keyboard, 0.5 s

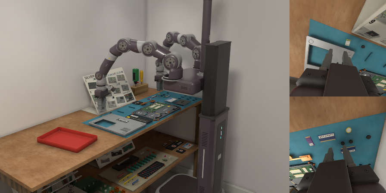R 127 718 2521, 1 100 -2, 62 1 78, 32. L -296 694 2002, -1 100 0, 48 0 88, 34. Base. Camera 785, 0 30 95, 100 0 0

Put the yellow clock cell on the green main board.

R> a4 f18 w56
